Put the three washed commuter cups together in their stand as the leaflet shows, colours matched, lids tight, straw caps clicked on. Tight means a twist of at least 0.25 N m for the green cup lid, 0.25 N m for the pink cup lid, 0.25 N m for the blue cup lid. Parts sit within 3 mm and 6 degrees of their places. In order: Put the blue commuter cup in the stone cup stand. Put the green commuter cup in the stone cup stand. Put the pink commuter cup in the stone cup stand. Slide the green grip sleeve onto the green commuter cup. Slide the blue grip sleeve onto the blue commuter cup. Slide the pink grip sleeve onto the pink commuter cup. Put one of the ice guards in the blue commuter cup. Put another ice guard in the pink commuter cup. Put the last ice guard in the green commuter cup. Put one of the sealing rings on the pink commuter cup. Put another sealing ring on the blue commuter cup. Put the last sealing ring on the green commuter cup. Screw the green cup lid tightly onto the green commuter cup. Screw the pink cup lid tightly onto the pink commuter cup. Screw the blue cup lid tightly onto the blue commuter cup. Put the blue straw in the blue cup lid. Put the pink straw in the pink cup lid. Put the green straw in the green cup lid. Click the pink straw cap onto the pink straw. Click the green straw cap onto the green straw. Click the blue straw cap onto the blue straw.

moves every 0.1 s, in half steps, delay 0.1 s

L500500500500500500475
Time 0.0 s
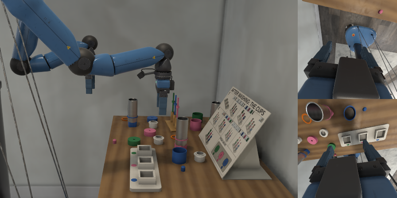C515 R513591543500600500505500400094e440539511 L428591614500600500505500400094e357556586

L516500507500502497500
L540502520499506493500
L562504531499510490500
L581506541499512487500
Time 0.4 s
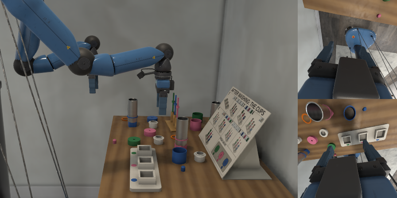C515 R513591543500600500505500400094e440539511 L436592618504600499500499400070e364558588

L591506545497512486500
L592506546498512484500
L592508546500514483500
L592508546500514483500
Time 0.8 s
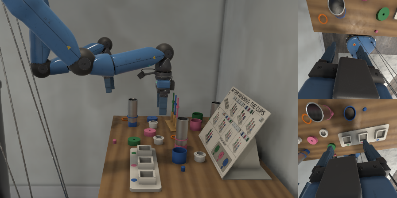C515 R513591543500600500505500400094e440539511 L457594628515599496490498401069e380560595

L589510543500512483500
L585514539500512483500
L567522529500510486500
L544530515501508490500
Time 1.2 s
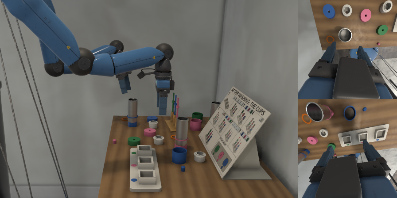C515 R513591543500600500505500400094e440539511 L475597637526596494481499402069e392559602

L521524504501504493500
L506510500
hold
hold
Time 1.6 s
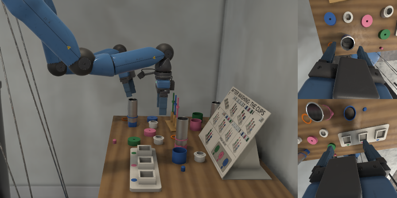C515 R513591543500600500505500400094e440539511 L478601637529596494479500402069e393559602

L500502497
L503514497
L507528496
L510540496
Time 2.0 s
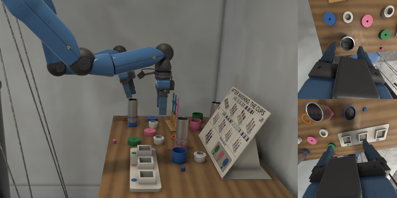C515 R513591543500600500505500400094e440539511 L479604637529596494479500402069e393559602

L511542497
L511534497
L508524497
L504512499
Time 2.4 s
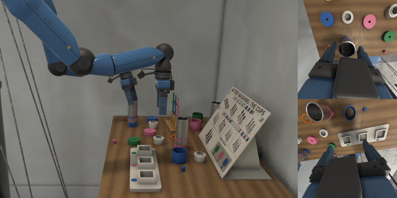C515 R513591543500600500505500400094e440539511 L481612636529596494479500402069e394559602

hold
hold
L497500500500500500471
hold
L500498500
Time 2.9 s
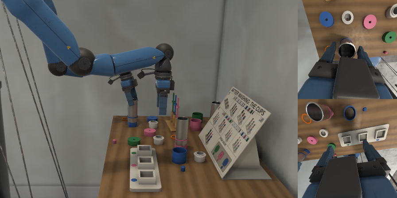C515 R513591543500600500505500400094e440539511 L481612636529596494479500402069e393559602

hold
hold
hold
hold
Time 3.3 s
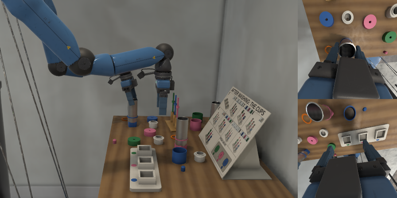C515 R513591543500600500505500400094e440539511 L481612636529596494479500402051e394559602

hold
L500498500
L500488500
L500474500
L500466500
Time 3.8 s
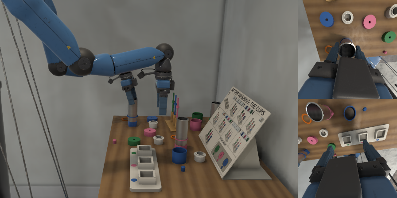C515 R513591543500600500505500400094e440539511 L481610636529596494479500402051e394559602

L499464499
L500476500
L500490500
hold
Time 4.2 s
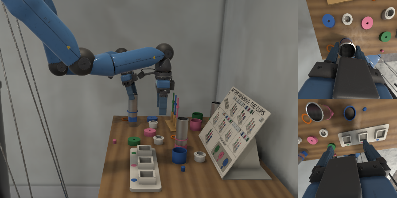C515 R513591543500600500505500400094e440539511 L481605636529596494479500402051e394558603

hold
R496494476499500499500 L503496475500502500500
R490486448499500496500 L507494445
R485482427500500494500 L509490422500502500500
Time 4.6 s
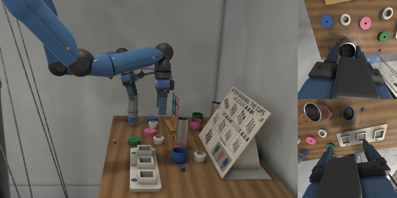C515 R512590538501600499505499400094e437541508 L482604630529596494478500402051e393559601

R484480414500500494500 L511486407499502499500
R484480405497500494500 L512486400499502499500
R482480404497500494500 L514488398
R484478405497500494500 L514488398499504501500
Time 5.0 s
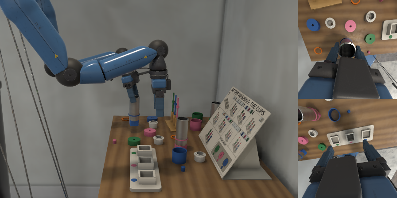C515 R508585517506600499505498400094e430548499 L485602609529596493477500403051e391559598

R485478407496500493500 L514488398
R484480405496500493500 L515488400499504499500
R485482404497500494500 L515486397499504499500
R485482404499500493500 L515486397
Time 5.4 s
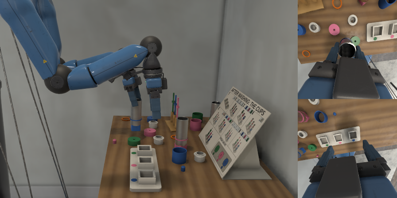C515 R505581496512599497505496400094e424552491 L488599586528596492474500403051e393559595

R485480404497500492500 L515488397499502499500
R485482404497500492500 L514488398499504499500
R487482405497500492500 L514488398499504501500
R488484410497502492500 L514488398499504501500
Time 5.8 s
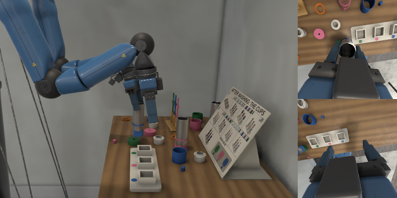C515 R501577475518598496505495400094e419553485 L491597563528596492472500404051e400558590

R490486417497502492500 L515488397
R490488434497500494500 L515490397499502499500
R493490453497500494500 L514490398500504500500
R496496476 L514490398500504500500
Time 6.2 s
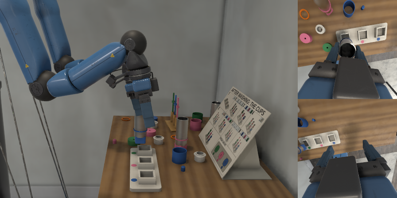C515 R500574461523597494504493400094e417554481 L494595543528596491471500404051e406555584

L514492398
L514492398497504500500
L514492398
L514494398500504500500
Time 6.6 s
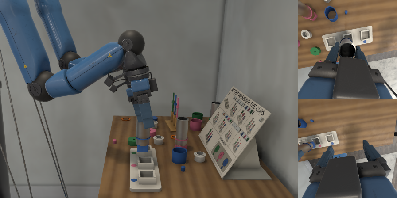C515 R499574459524597494504493400094e416554480 L497594520528596490468499405051e415550573

L514496398
L512500402499504499500
L512504414
L510516439500502500500
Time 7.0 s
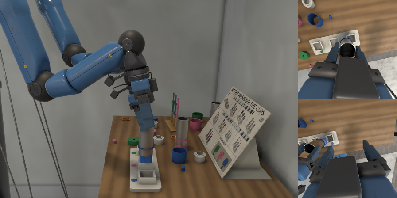C515 R499574459524597494503493400094e416554480 L500595495528595489466500406051e425538556

L504524465500502500500
L501518487
hold
hold
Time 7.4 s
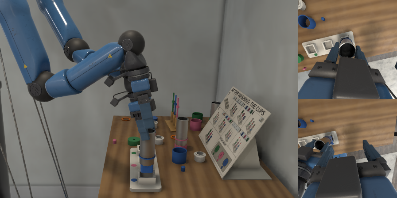C515 R499574459524597494503493400094e416554480 L501598490528596489465500406051e427534552

L499498501
L500500500
L500508500
L500516503499498501500
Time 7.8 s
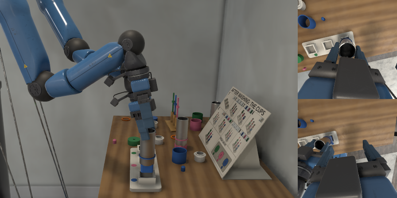C515 R499574459524597494503493400094e416554480 L501599490528596489465500406051e427534552

L500518503
R500498500 L501516501
L500516500
L500512500
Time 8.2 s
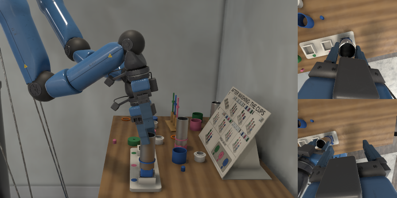C515 R499574459524597494503493400094e417554480 L501603491527596489466499406051e428533551

L497506500
hold
hold
hold
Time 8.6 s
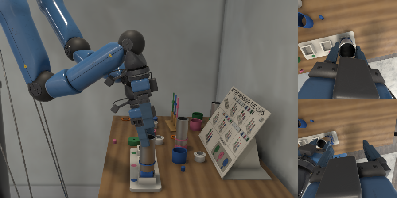C515 R499574459524597494503493400094e417554480 L501604491528595489466499406051e428533551

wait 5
L497508500
L497518500
L499518501
L500512500500500500514
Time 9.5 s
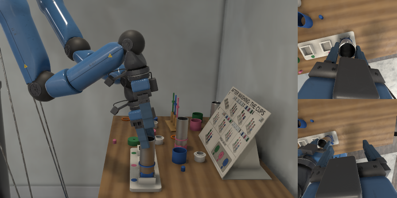C515 R499574459524597494503493400094e417554480 L501607491528595489466499406051e428532551

L500506500
hold
L499498501
hold
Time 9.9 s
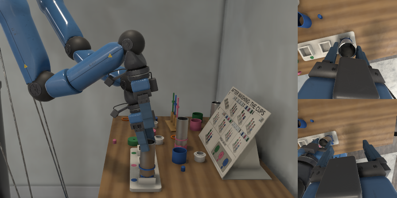C515 R499574459524597494503493400094e417554480 L501608490528595489466499406065e428532551

hold
L497496500
L492472503
L485448510
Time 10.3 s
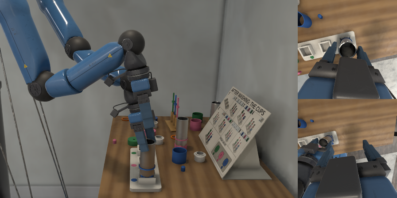C515 R499574459524597494503493400094e417554480 L500608491528595489466499406065e428532551

L482440535501500501500
L485444564504500501500
L491460589504500501500
L498480605504500501500
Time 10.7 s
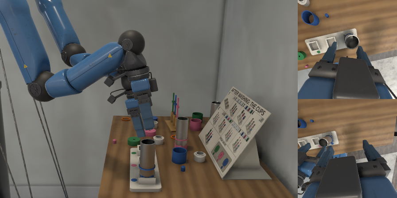C515 R499574459524597494503493400094e417554480 L497595500528596490466500406065e421543562

L499490612504498501500
L501492613504498501500
L501494610504500501500
L501494610504500501504
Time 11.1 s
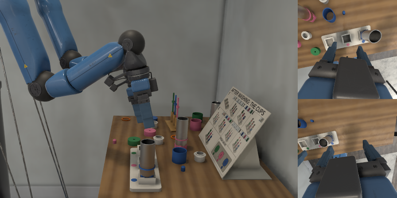C515 R499574459524597494504493400094e417554480 L497592525527596493466502406065e415550574

L502494612504498501500
L502494612504498501500
L501496610506500500500
L501496610506500500500
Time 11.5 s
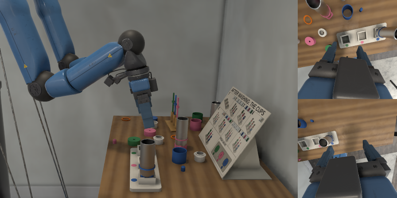C515 R499574459524597494503493400094e417554480 L497591549526596495467504406069e410554584

L501496610504498501500
L501494610504498501500
L501496610504500501500
L501496607504500501500
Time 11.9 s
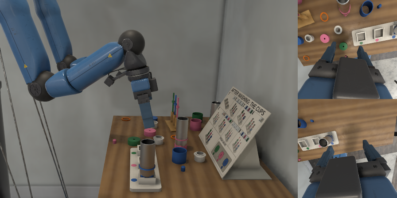C515 R499574459524597494503493400094e417554480 L497590574525597498467506406069e407556591

L502496603504498501500
L501494596506498500500
L500494576
L500498554
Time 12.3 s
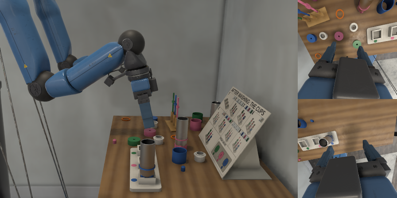C515 R499574459524597494503493400094e417554480 L498589596525597500467509406069e407556596

L500498528
L500498508
hold
hold
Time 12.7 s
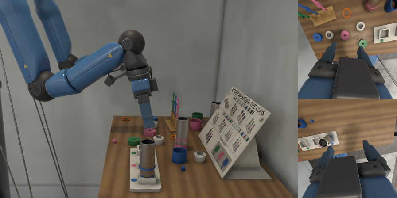C515 R499574459524597494503493400094e417554480 L498589601525597501467509406069e407556597

hold
hold
B501501499
B505502496
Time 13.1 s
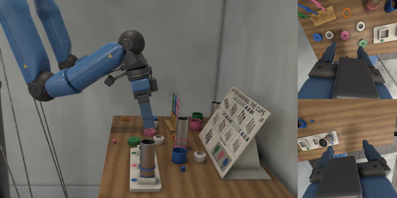C515 R499574459524597494503493400094e417554480 L498589601525597501467509406069e407556597

B511504493
B516507489
B521510485
B525511482
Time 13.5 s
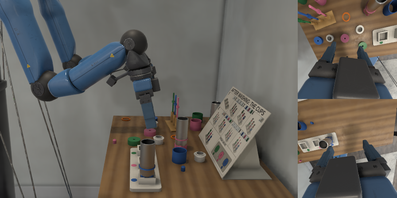C515 R503574457524597493500493400094e421554482 L506588599525597500464509407069e416556599

B529512480
B531513478
B533514477
B533514476
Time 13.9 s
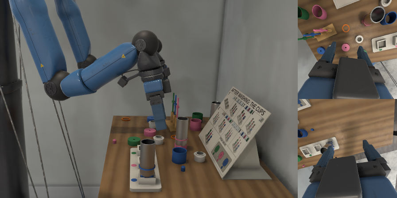C515 R510574455523597491494493400094e428554484 L521589597525597499459509409069e428556601

B534514476
B533514477
B531514478
B528512480
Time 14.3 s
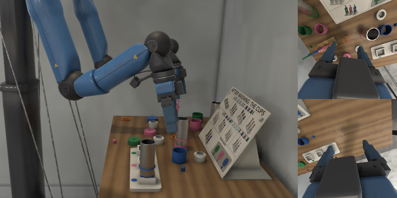C515 R518574451523597490487493401094e438554486 L540589592525597497452509413069e447556603

B524510483
B519509486
B515507489
B510504493
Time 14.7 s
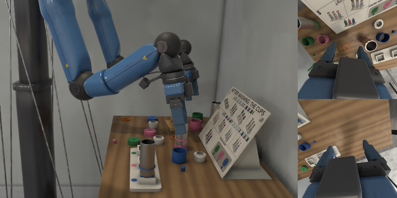C515 R523574448522597489482493402094e447554487 L553589588524597496448509415069e463556603

B505502497
hold
hold
L510500521
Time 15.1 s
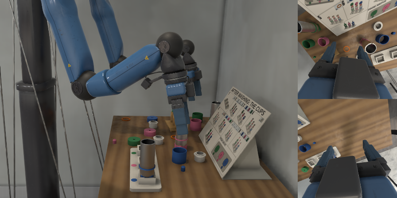C515 R524574448522597488481493402094e448554487 L554589587524597495447509416069e465556603

L527504544497500500500
L541508561494500500500
L550508572
L550508577496500499500
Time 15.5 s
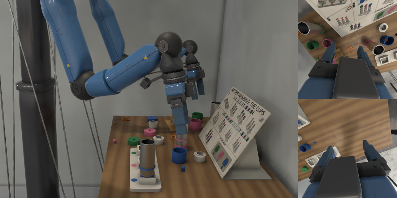C515 R524574448522597489481493402094e448554487 L561590597524597493447507415069e469555606

L551508579496502499500
L550508580496502499500
L550506580496500499500
L551508579496500499500
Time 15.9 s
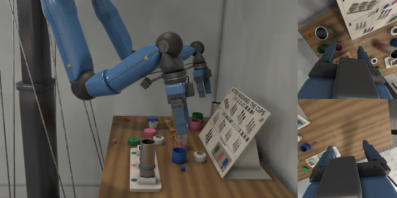C515 R524574448522597488481493402094e448554487 L574592617525596489446504416069e481549614

L551512576496500499500
L548516570496500499500
L546520562497500500500
L533526538497500500500
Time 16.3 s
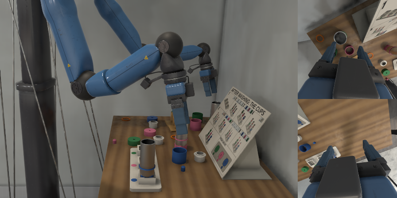C515 R524574448522597488481493402094e448554487 L584596631525596485446501416069e490543620

L520528517499500499500
L509518503
L501504499
hold
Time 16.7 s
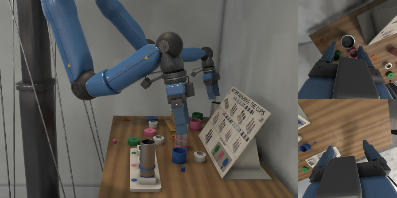C515 R524574448522597488481493402094e448554487 L588600635525596484446500416069e496538624

hold
hold
hold
L501502499
hold
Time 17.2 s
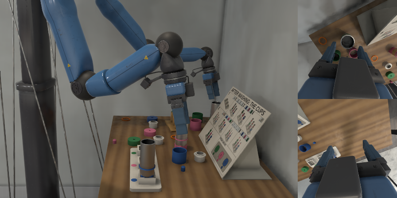C515 R524574448522597488481493402094e448554487 L588600635525596484446500416069e496538623

L501500499
hold
L500498500
hold
L501506499
L507520496
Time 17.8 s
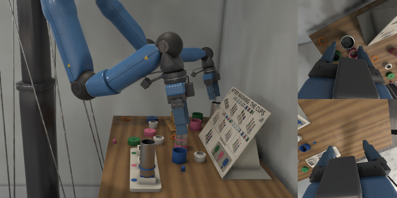C515 R524574448522597488481493402094e448554487 L588601635525596484446500416069e497537623

L511534491
L513540493
L511540494
L510530496
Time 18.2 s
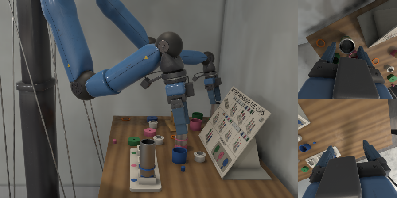C515 R524574448522597488481493402094e448554487 L591608633525596484446500416069e501533624

L504518496
L500506497
hold
L499500501500500500471
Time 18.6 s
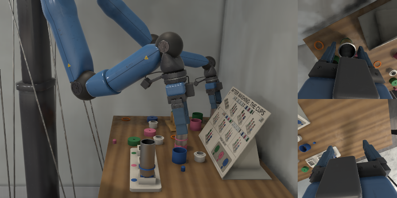C515 R524574448522597488481493402094e448554487 L592612633525596484446500416069e503532624

hold
hold
hold
hold
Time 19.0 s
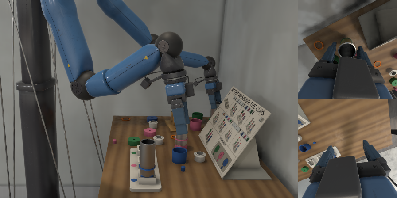C515 R524574448522597488481493402094e448554487 L592612633525596484446500416052e503532624

hold
L500496500
L500486500
L500474500
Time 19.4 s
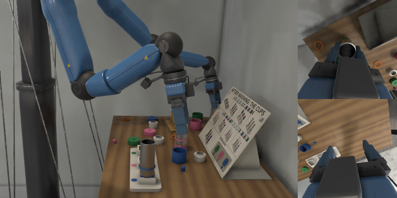C515 R524574448522597488481493402094e448554487 L592611633525596484446500416051e503532624

L499466499
L499464499
L500474500
hold
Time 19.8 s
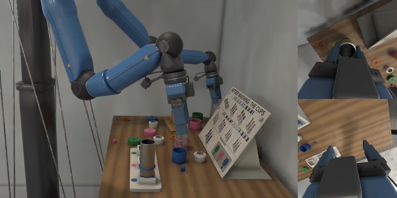C515 R524574448522597488481493402094e448554487 L592604633525596484446500416051e501534623

hold
hold
L484484487
L467466470
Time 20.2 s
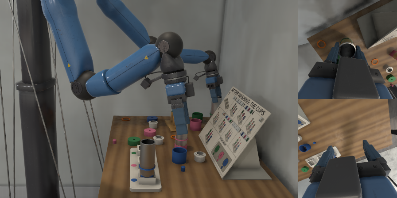C515 R524574448522597488481493402094e448554487 L591604633525596484446500416051e501534623

L449456458500500497500
L436454451
L425460445
L422470442501500501500
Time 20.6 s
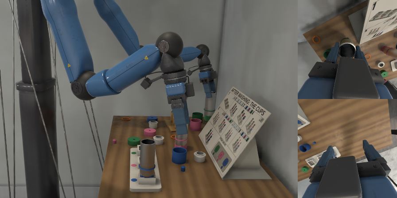C515 R524574448522597488481493402094e448554487 L577594621526595485446501416051e484548616

L419480442501498501500
L419488440
L418494438499500501500
L418496438
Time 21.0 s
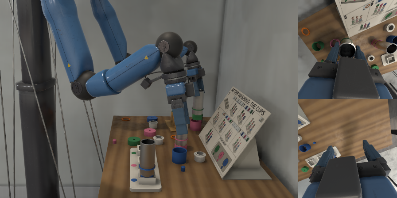C515 R524574448522597488481493402094e448554487 L559591608526595486447501415051e467555610

L419498434499498501500
L420498433
L422500431
L425500431
